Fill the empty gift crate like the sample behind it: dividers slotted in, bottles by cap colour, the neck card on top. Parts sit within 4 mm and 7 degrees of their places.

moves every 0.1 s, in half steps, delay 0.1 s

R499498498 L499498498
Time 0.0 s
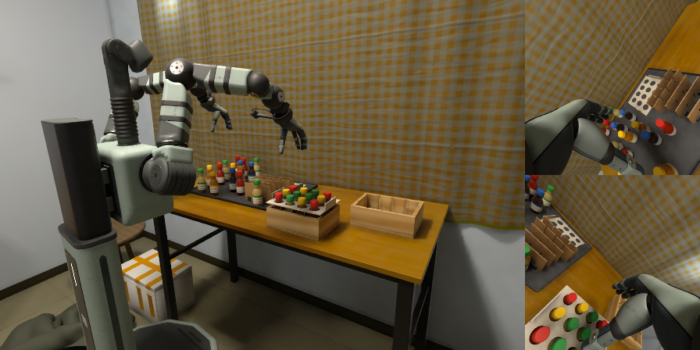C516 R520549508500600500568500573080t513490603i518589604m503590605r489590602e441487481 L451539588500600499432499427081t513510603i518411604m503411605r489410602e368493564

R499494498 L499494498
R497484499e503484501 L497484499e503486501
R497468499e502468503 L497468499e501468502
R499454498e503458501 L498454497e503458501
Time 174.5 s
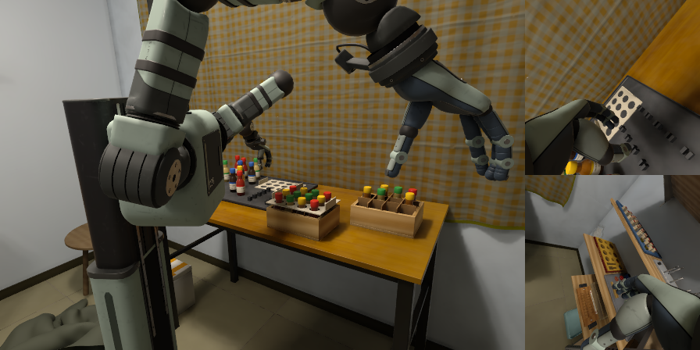C516 R550523334500600500600500492080t513490603i518589604m503590605r489590602e476459376 L491578573500600500446500416034t513484604i520437605m505438605r492466555e510496516

L409496555500478500500
L409496555502478499500
L413502550503478501500
L427510542503482501500
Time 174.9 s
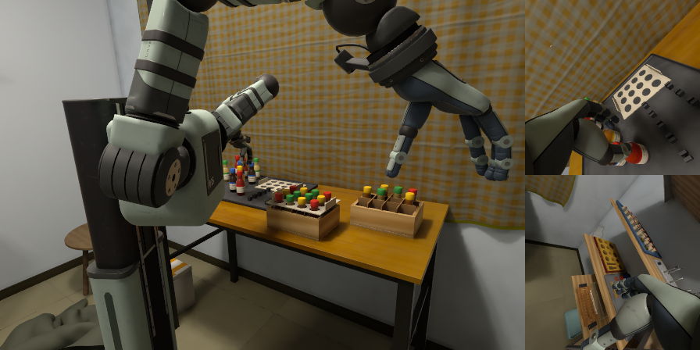C516 R550523334500600500600500492080t513490603i518589604m503590605r489590602e476459376 L471578586500600500461500408034t513484604i520437605m505438605r492466555e499498527

L457520525502490499500
L483528507
L496518498
L499504498
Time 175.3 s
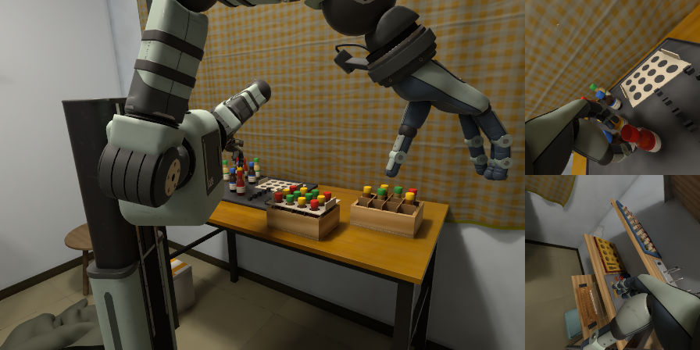C516 R550523334500600500600500492080t513490603i518589604m503590605r489590602e476459376 L466582589500600500465500406034t513484604i519437605m505438605r492466555e494501531

hold
hold
hold
hold
hold
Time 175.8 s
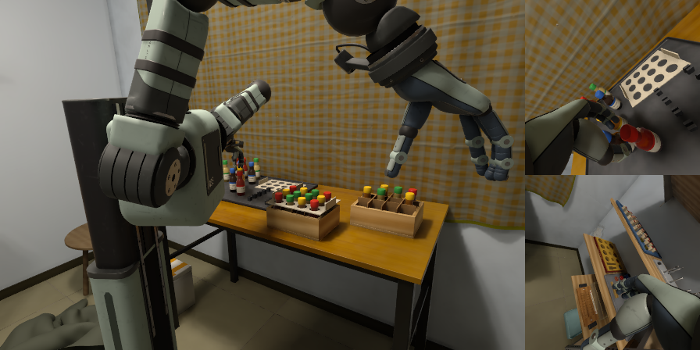C516 R550523334500600500600500492080t513490603i518589604m503590605r489590602e476459376 L466582589500600500465500406034t513484604i519437605m505438605r492466555e494502531

L502508499
L504520502500498500500
L504524502
L500520500
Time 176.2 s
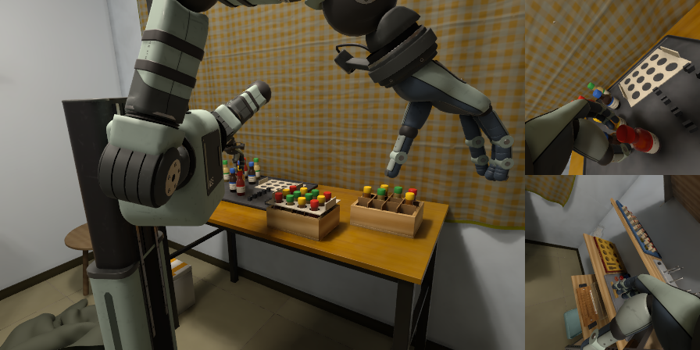C516 R550523334500600500600500492080t513490603i518589604m503590605r489590602e476459376 L467586590500600500466500406034t513484604i519437605m505438605r492466555e494503532

L497510499e492496502
Le483476498
Le477466497
Le475468496
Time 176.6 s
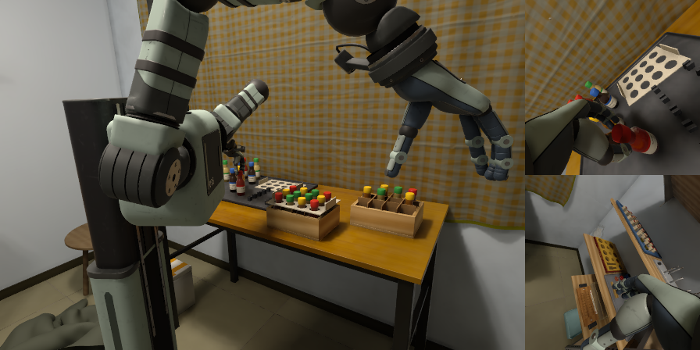C516 R550523334500600500600500492080t513490603i518589604m503590605r489590602e476459376 L467588590500600500466500406034t513484604i519437605m505438605r492466555e491499532

L499498498e470468496
Le470470496
Lt500499500e470472496
L498504497t500496500i500504500m500504500
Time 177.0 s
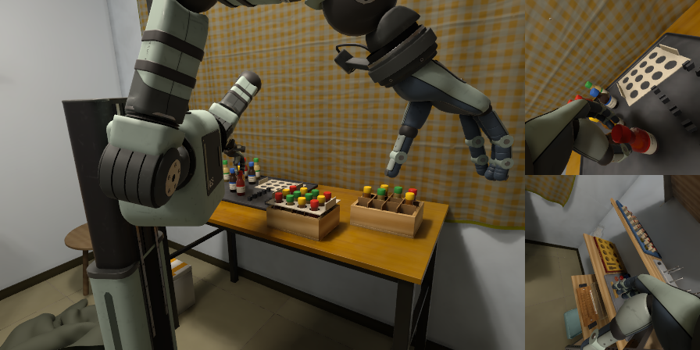C516 R550523334500600500600500492080t513490603i518589604m503590605r489590602e476459376 L467588590500600500466500406034t513484604i519437605m505438605r492466555e484492531

L498510497
L497510499t500496500m500504500
Lt500496500i500504500m500504500
Lt500496500m500504500
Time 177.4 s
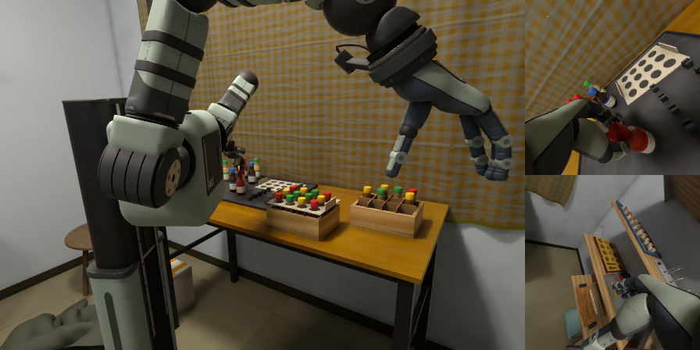C516 R550523334500600500600500492080t513490603i518589604m503590605r489590602e476459376 L467590590500600500466500406025t513479604i519442605m505442605r492466555e483493532

Lt500496500i500504500m500504500
Lt500499500i500499500m500501500
Lt500494499i500502500m500502499r500500499
Lt501489497i500504499m500504498r500500497
L499498498
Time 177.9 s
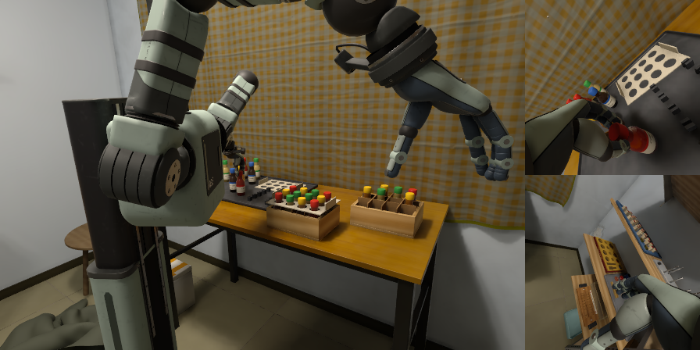C516 R550523334500600500600500492080t513490603i518589604m503590605r489590602e476459376 L467590590500600500466500406022t513478605i520443605m505444605r492466555e483493532

L499496498t501489497i499506498m500506498e512506500
L499494498r500500498e515508498
L501480497i499506499r500500498e512496493
L505462493500502500500r500500498
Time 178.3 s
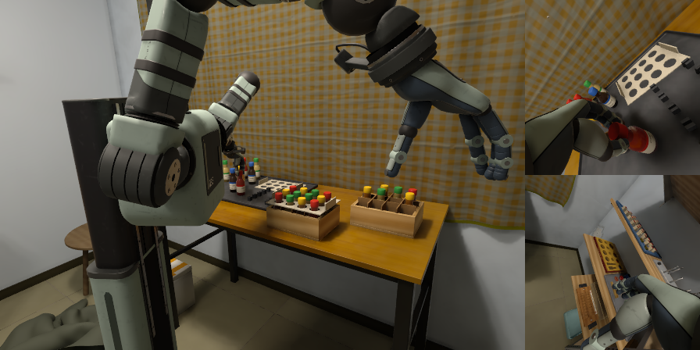C516 R550523334500600500600500492080t513490603i518589604m503590605r489590602e476459376 L467589590500600500466500406021t513477604i520443605m505444605r492466551e486494531

L527458475500506500500
L556468454500512500500t500488497m500507498r500499498
L576474440500518500500i499506498
L585478435500520500500r500499498
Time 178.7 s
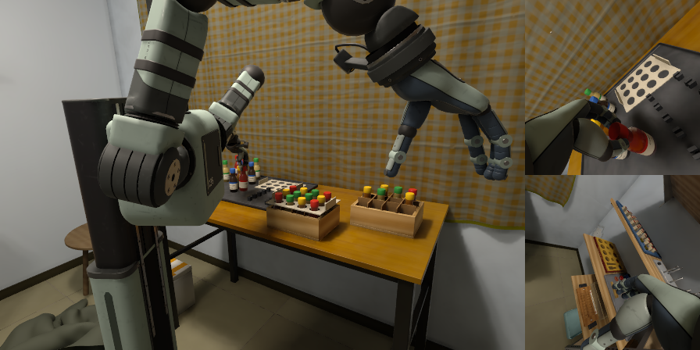C516 R550523334500600500600500492080t513490603i518589604m503590605r489590602e476459376 L476582583500600500460501408021t513477604i520443605m505444605r492466549e493486523

L584480433500518500500
L582480434498518501500e537466435
L584478433498518501500t501487497r500499499
L585478435500518500500
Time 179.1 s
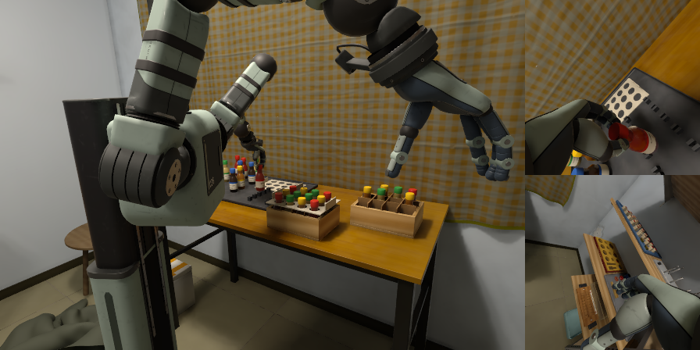C516 R550523334500600500600500492080t513490603i518589604m503590605r489590602e476459376 L495578569499600500447500415021t513477604i520444605m505445605r492465548e502479508

L583480436500518500500
L585480435499518498500
L582478434499518498500
L582478434500518500500
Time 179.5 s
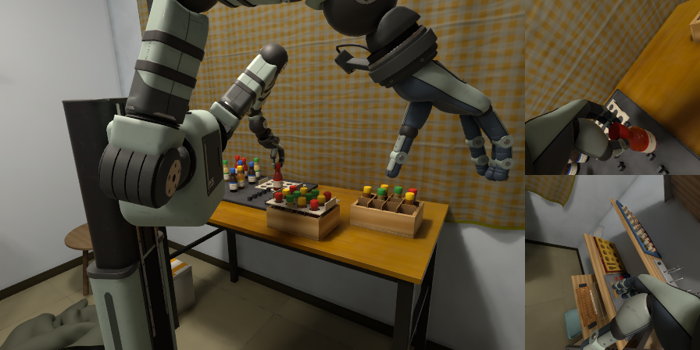C516 R550523334500600500600500492080t513490603i518589604m503590605r489590602e476459377 L515574554500600500436500423021t513477605i520444605m505445605r492464547e509476491

L583478436500520500500
L585480435500518500500
L585480435499518498500e519508420
L583480436499518498500
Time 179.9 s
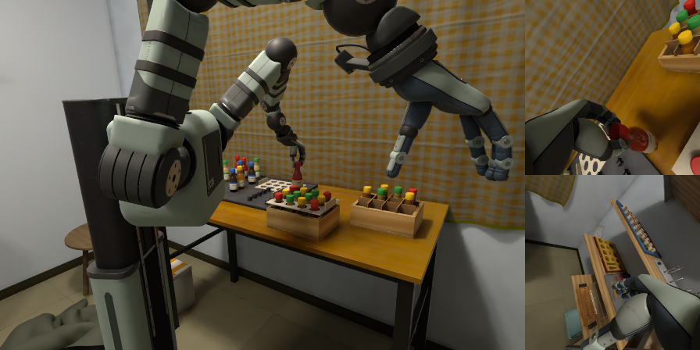C516 R550523334500600500600500492080t513490603i518589604m503590605r489590602e475459377 L534570540499600500426500433021t513477605i520444605m505445605r492464547e514477473

L583480436500518500500
L585478435500518500500
L583478436499518498500
L583478436499518498500
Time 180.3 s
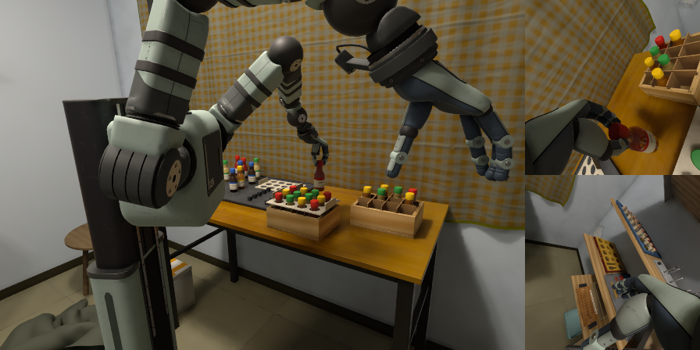C516 R550523334500600500600500492080t513490603i518589604m503590605r489590602e475459377 L553566525499600500417499444021t513477605i520444605m505445605r492464547e514478460

L584480438500518500500
L586480437500518500500
L585480435499520498500e501506486
L583480436499520498500e496492505
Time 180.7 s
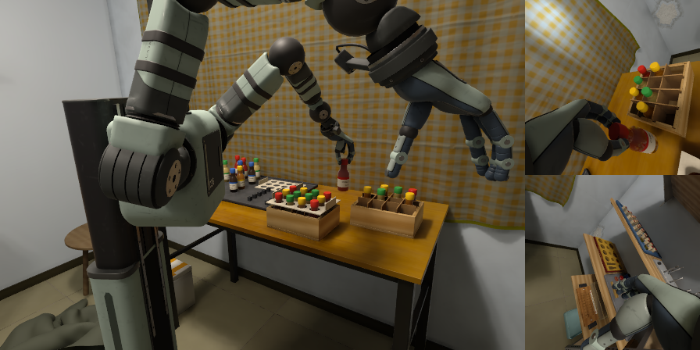C516 R550523334500600500600500492080t513490603i518589604m503590605r489590602e475459377 L573562511499600500410499456021t513477605i520444605m505445605r492464547e515480453

L584478438499518498500e500496512
L584476438499518498500e510510506
L585480435500518500500e519520505
L585480435500518500500e524526509
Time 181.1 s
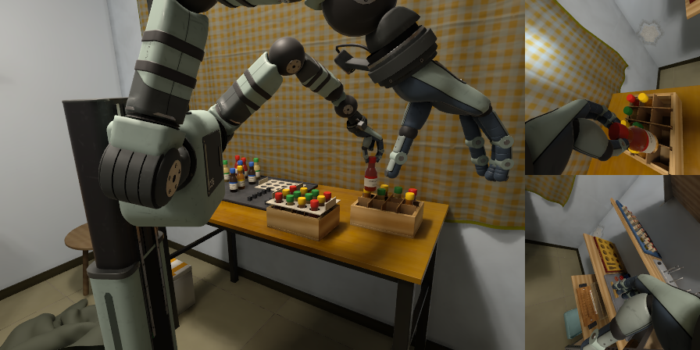C516 R550523334500600500600500492080t513490603i518589604m503590605r489590602e475459377 L592557497499600500405499470021t513477605i520444605m505445605r492464547e516481455

L581482440499518498500
L574486444499516498500
L551500461499510498500
L524518482501506497500
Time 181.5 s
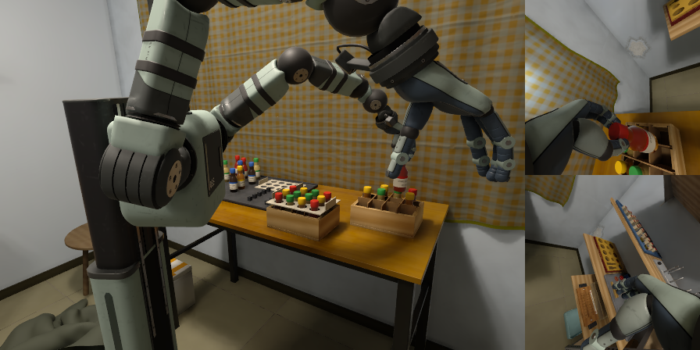C516 R550523334500600500600500492080t513490603i518589604m503590605r489590602e475459377 L609555484499600500402498482021t513477605i520444605m505445605r492464547e522488458

L506518494
L499506498
hold
hold
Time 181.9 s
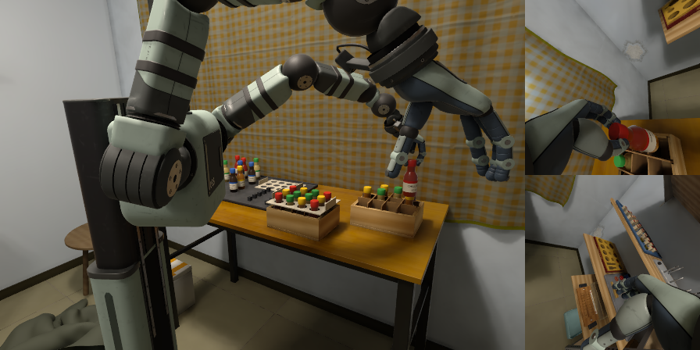C516 R550523334500600500600500492080t513490603i518589604m503590605r489590602e475459377 L611558482499600500401499484021t513477605i520444605m505445605r492464547e523490458

hold
hold
hold
hold
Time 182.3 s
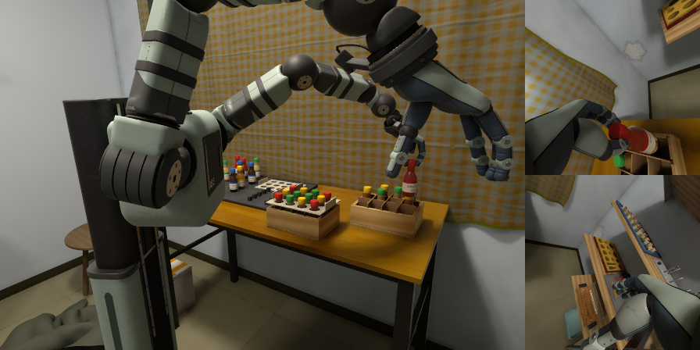C516 R550523334500600500600500492080t513490603i518589604m503590605r489590602e475459377 L611558482500600500401500484021t513477605i520444605m505445605r492464547e523490458

hold
L497498502
hold
hold
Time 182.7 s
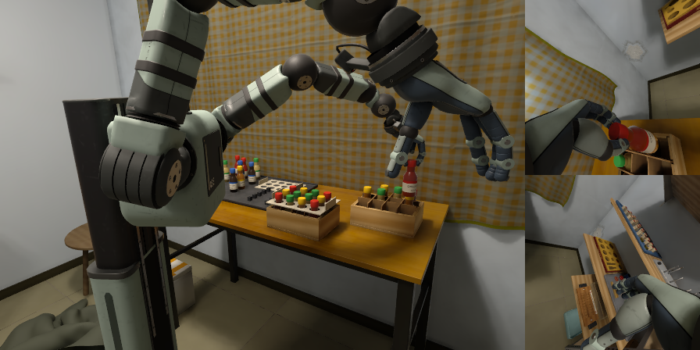C516 R550523334500600500600500492080t513490603i518589604m503590605r489590602e475459377 L611558483500600500401500484021t513477605i520444605m505445605r492464547e523490458

hold
L495514503501500502500
L493532504
L495540503
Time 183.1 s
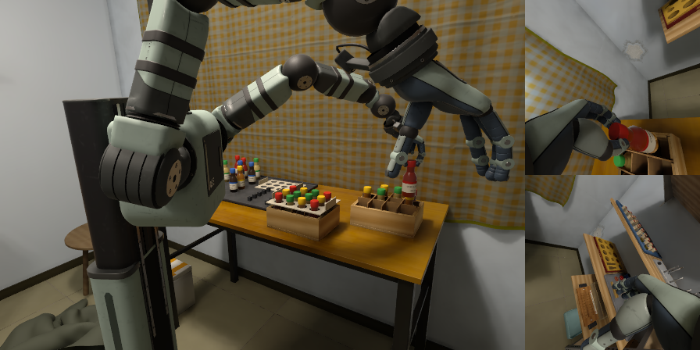C516 R550523334500600501600500492080t513490603i518589604m503590605r489590602e475459377 L611561483499600500401499484021t513477605i520444605m505445605r492464547e524491458

L498540501
L498536501
L496532500
L496530500
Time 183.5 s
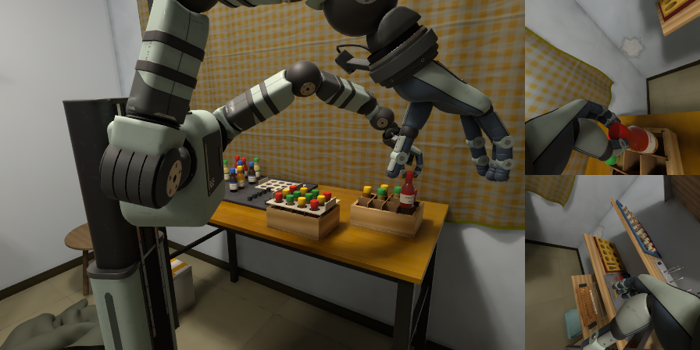C516 R550523334500600500600500492080t513490603i518589604m503590605r489590602e475459377 L611570483499600500401499484021t513477605i520444605m505445605r492464547e526495458

L497526499
L497514499
L497502499
hold
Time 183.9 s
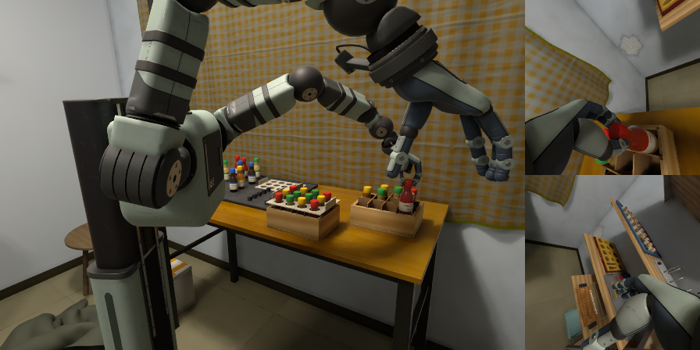C516 R550523334500600500600500492080t513490603i518589604m503590605r489590602e475459377 L611575483499600500401499484021t513477605i520444605m505445605r492464547e527497458

hold
L497516499
L499536498
L499550498
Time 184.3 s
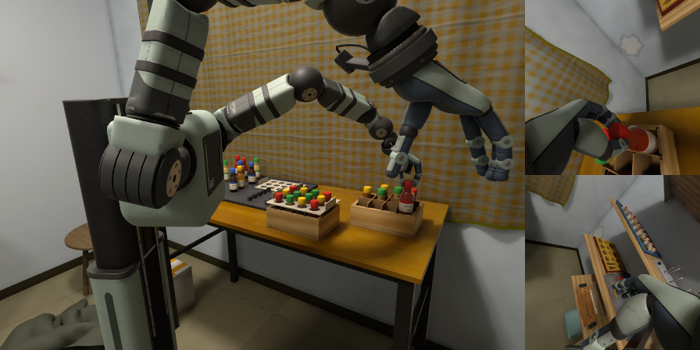C516 R550523334500600500600500492080t513490603i518589604m503590605r489590602e475459377 L610578483499600500401499484021t513477605i520444605m505445605r492464547e528499458

L499550498
L497540499
L497528499t501490497i500504499m500505498
L497514499t500497499i500501499m500502499
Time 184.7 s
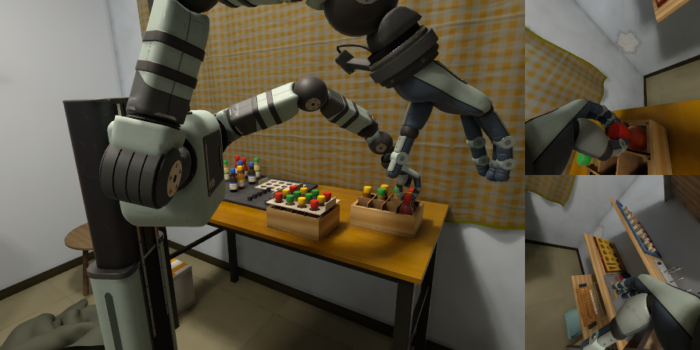C516 R550523334500600500600500492080t513490603i518589604m503590605r489590602e475459377 L611588483499600500401499484021t513477605i520444605m505445605r492464547e530504458

L497504499t500501500i500499500m500499500
hold
Li500499500m500499500
Lt500501500i500499500m500499500
Lt500503500i500497500m500497500
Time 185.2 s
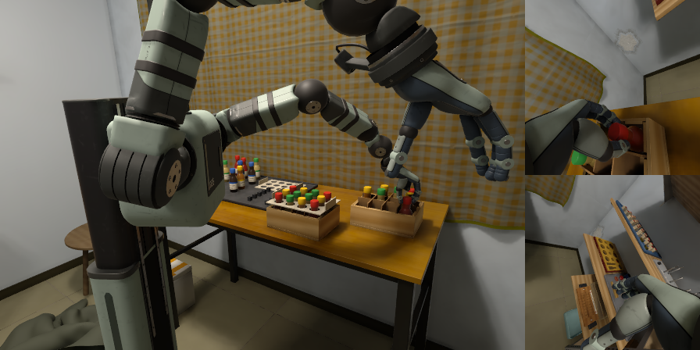C516 R550523334500600500600500492080t513490603i518589604m503590605r489590602e475459377 L611589483499600500401499484024t513479605i520442605m505443605r492464547e530505458

Lt500506500i500495500m500494500r500501502
Lm500495500r500501504
Lt500503500r500501504
L498496501r500501505
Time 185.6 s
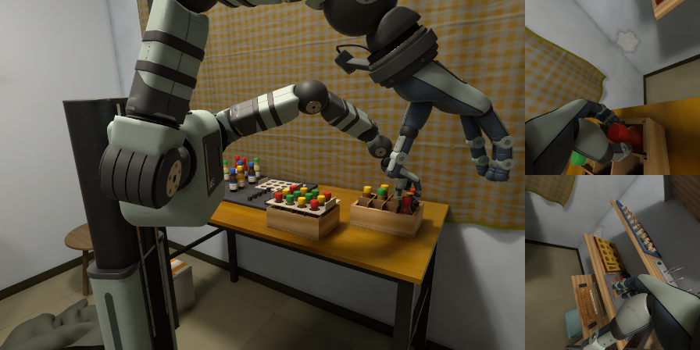C516 R550523334500600500600500492080t513490603i518589604m503590605r489590602e475459377 L611589483499600500401499484035t513485605i520437605m505437605r492465550e530505458

L498482501t500499500r500501504
L495466503r500501503
L483458510500496500500r500500502
L469460522500492500500
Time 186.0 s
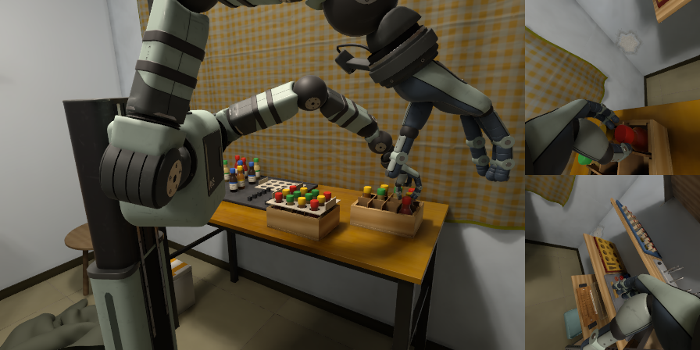C516 R550523334500600500600500492080t513490603i518589604m503590605r489590602e475459377 L610583484499600500402499482034t513484605i520437605m505437605r492466555e528501458

L447474544500488500500e485470490
L427490565500484500500
L417498573500482500500
L417498573500482500500
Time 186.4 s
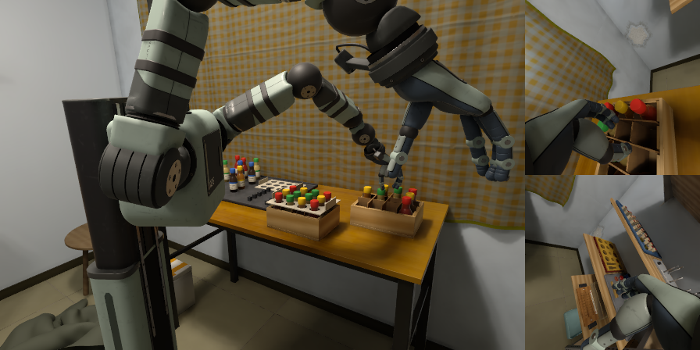C516 R550523334500600501600500492080t513490603i518589604m503590605r489590602e475459377 L595580497499600500404499471034t513484605i520437605m505437605r492466555e525493457

L417496573500482500500
L416496571500482500500
L416498571500482500500
L417498573501482502500
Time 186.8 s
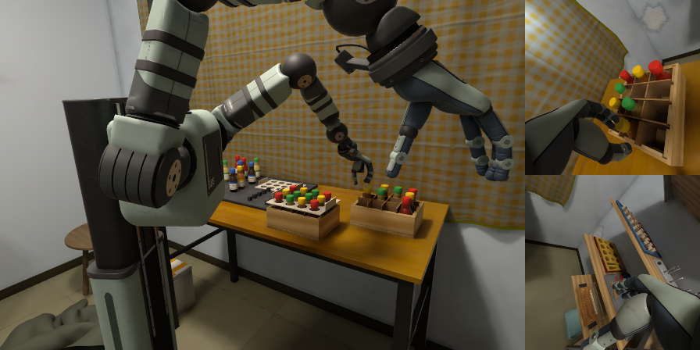C516 R550523334500600501600500492080t513490603i518589604m503590605r489590602e475459377 L577580513500600500409500458034t513484605i520437605m505437605r492466555e522487462

L417496573501482502500e495488531
L417496573500480500500
L418496570500480500500
L418496570500482500500
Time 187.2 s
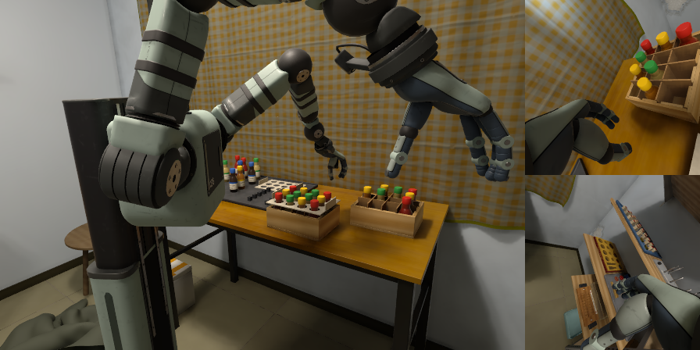C516 R550523334500600500600500492080t513490603i518589604m503590605r489590602e475459377 L559579529500600500416500445034t513484605i520437605m505437605r492466555e520484470

L417496573500482500500
L417496573500482500500
L419498572502482499500
L418498570502480499500
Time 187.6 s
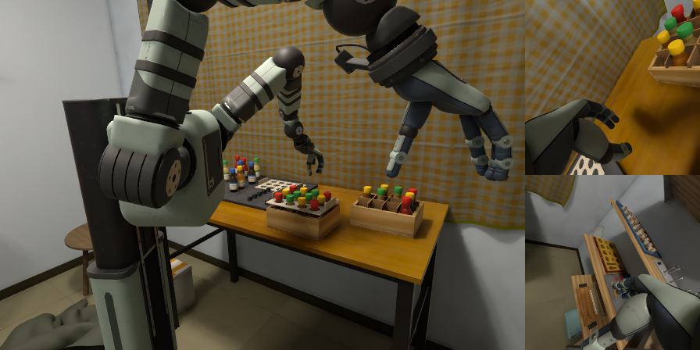C516 R550523334500600500600500492080t513490603i518589604m503590605r489590602e475459377 L541579546500600500425500434034t513484605i520437605m505437605r492466555e517481484

L418496570500480500500e483500558
L418496570500482500500e480504558
L418496570500482500500e475504561
L418496570500482500500
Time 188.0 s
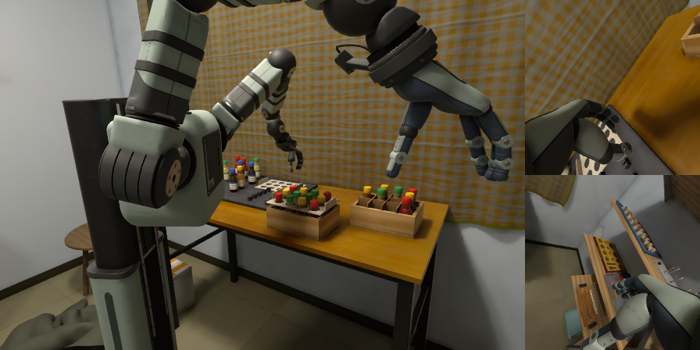C516 R550523334500600500600500492080t513490603i518589604m503590605r489590602e475459377 L523578562500600500435500424034t513484605i520437605m505437605r492466555e511481498

L419496572500482500500
L419496572500480500500
L418496570502480499500
L418494570502482499500
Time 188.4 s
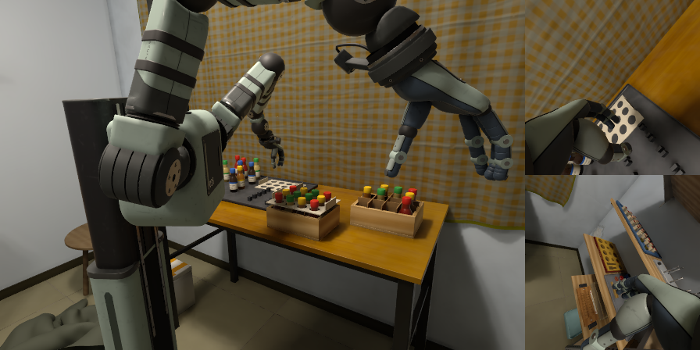C516 R550523334500600500600500492080t513490603i518589604m503590605r489590602e476459376 L505578578500600500447500415034t513484605i520437605m505437605r492466555e503483512

L418494570500482500500
L418496570500482500500
L416496571502480499500
L416496571502480499500
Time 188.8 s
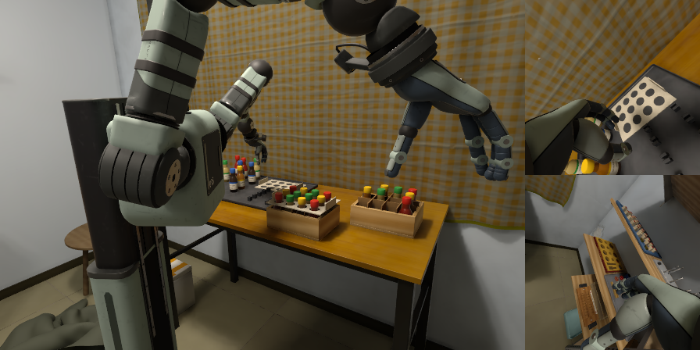C516 R550523334500600500600500492080t513490603i518589604m503590605r489590602e476459376 L487577594501600500460500408034t513484605i520437605m505437605r492466555e493487523

L418496570503482501500
L420498569501482502500
L424502564500482500500
L433508557502484499500e466548538
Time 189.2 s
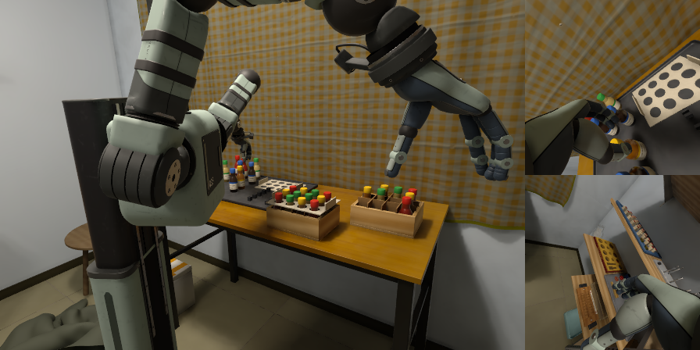C516 R550523334500600500600500492080t513490603i518589604m503590605r489590602e476459376 L470577610500600500473500404034t513484605i520437605m505437605r492466555e482494533

L460520535502490499500e485546527
L485528511
L497518499
hold
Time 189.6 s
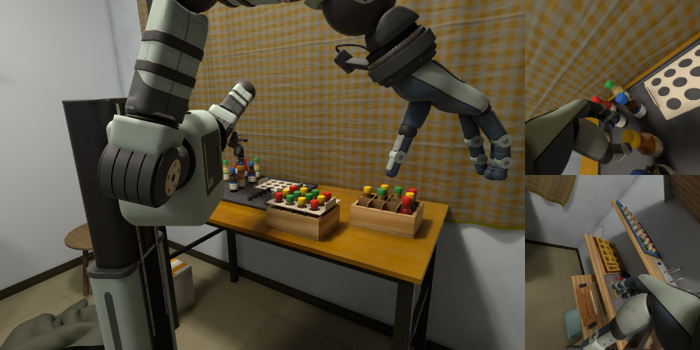C516 R550523334500600500600500492080t513490603i518589604m503590605r489590602e476459376 L465582614500600500477500403034t513484605i520437605m505437605r492466555e480501537

hold
hold
hold
L499500498
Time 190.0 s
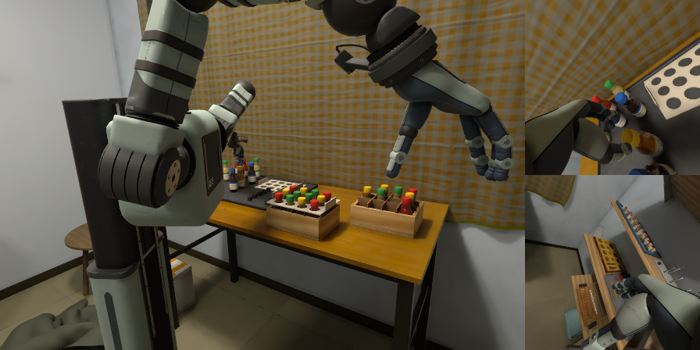C516 R550523334500600500600500492080t513490603i518589604m503590605r489590602e476459376 L465582614500600500477500403034t513484605i520437605m505437605r492466555e480501537

hold
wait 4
L498498497
L500498496
hold
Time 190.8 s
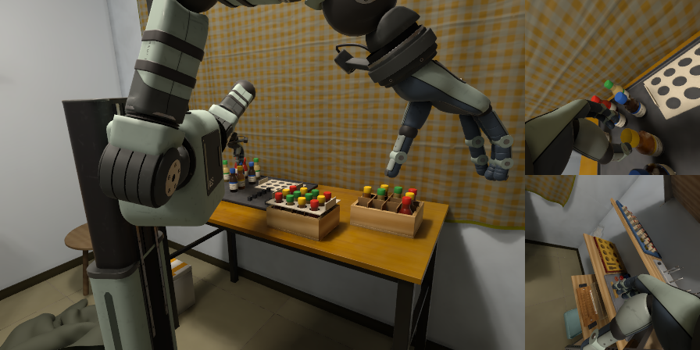C516 R550523334500600500600500492080t513490603i518589604m503590605r489590602e476459376 L465582614500600500477500403034t513484605i520437605m505437605r492466555e480501537

hold
hold
L496510498
L495520496
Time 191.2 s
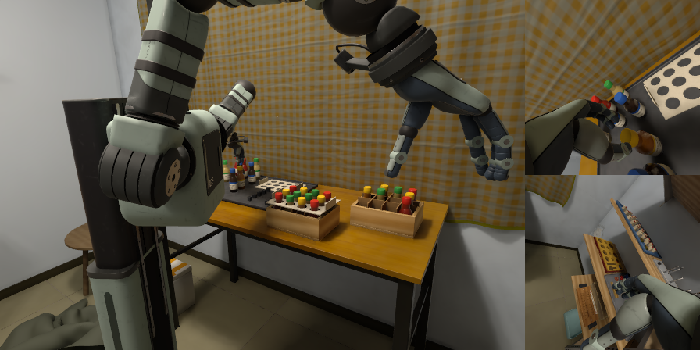C516 R550523334500600500600500492080t513490603i518589604m503590605r489590602e476459376 L465583614500600501477501403034t513484605i520437605m505437605r492466555e480501537

L495524496
L496522498t500498500i500501501m500502500
L499518498t500495500i500504501m500505500
L499514498t500494500m500505500
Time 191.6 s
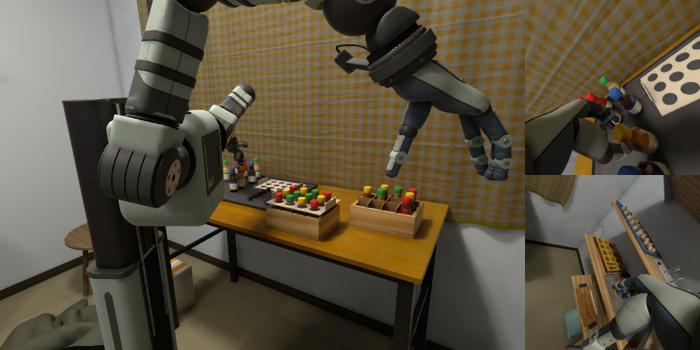C516 R550523334500600500600500492080t513490603i518589604m503590605r489590602e476459376 L465589614500600500477500403031t513482605i520438606m505439605r492466555e480504538

Lt500495500i500506500m500505500
Lt500495500i500507500m500505500
L499498498t499500500i500507500m500505500
Lt500496499i499503499m500502499
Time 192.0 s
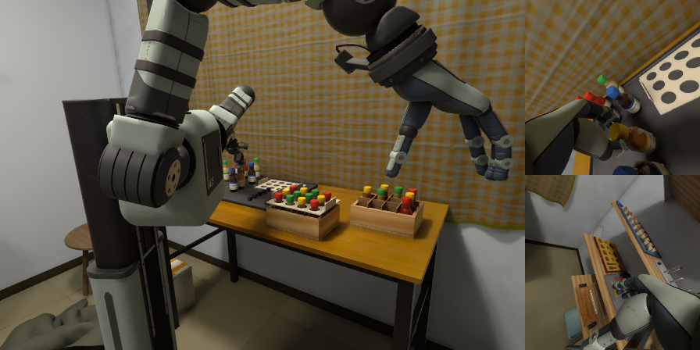C516 R550523334500600500600500492080t513490603i518589604m503590605r489590602e476459376 L465590614500600501477501403022t513479605i520444606m505444606r492466555e479504538

Lt501490497i499503498m500503498r500500499
Lt502484496i499504498m500504498r500500497
Li499506498
Li499507498m500506498
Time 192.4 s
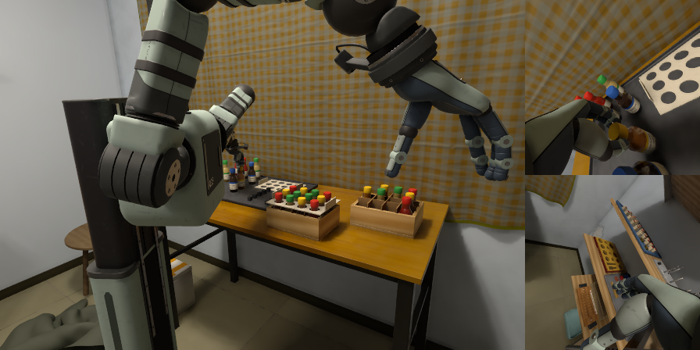C516 R550523334500600500600500492080t513490603i518589604m503590605r489590602e476459376 L465590614500600500477500403021t513477604i520443605m506444605r492466553e480504538

L497496499r500500498
L499492498r500500498
L500476496r500500498
L506462490500502500500
